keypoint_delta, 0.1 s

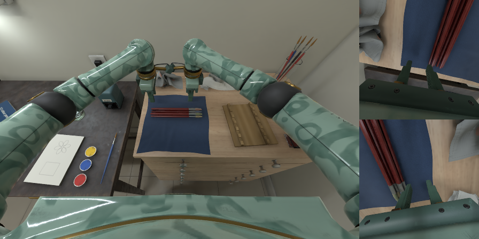R 49 469 426, 0 100 -1, 0 1 100, 36. L -122 459 413, 0 100 2, -1 2 -100, 36. Base. Head 0 58. Camera 1338, 0 85 53, 100 0 0

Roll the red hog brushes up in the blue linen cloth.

R509505514500499501500499501 L524510532500499497500500497 B500500500
